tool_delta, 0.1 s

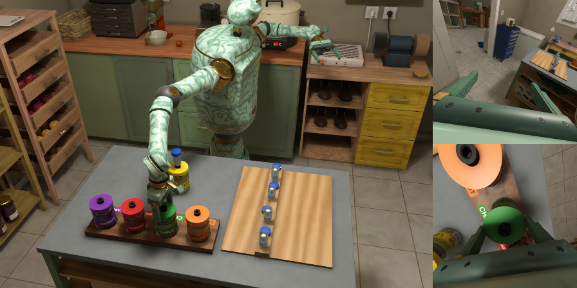R -219 995 1013, -1 100 0, -35 0 -94, 83. L 560 860 1963, 27 34 -90, -96 -1 -29, 110. Base. Camera 1125, -2 58 82, 100 3 0

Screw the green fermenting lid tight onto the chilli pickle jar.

R503500516500500506490 L502502502500500500500 B500500500
